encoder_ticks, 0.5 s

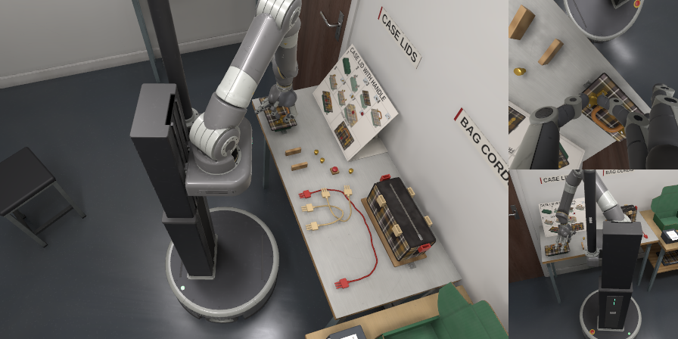R joints -48 40 13 121 -30 25 -75, 288 386 927, 0 0 -100, -86 51 0, 13, tips 0 -20 176, 30 108 170, 0 16 178, -30 108 170. Torso joints 900. Base. Camera 189 -691 2164, -1 54 -84, 100 1 -1
1502,2506,2196,3420,1703,2332,1195,13,0,-20,176,30,108,170,0,16,178,-30,108,170,900,0,0,2048

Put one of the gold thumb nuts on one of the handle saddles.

1478,2522,2209,3382,1695,2356,1191,0,0,-11,172,30,108,171,0,1,172,-30,108,171,900,0,0,2048
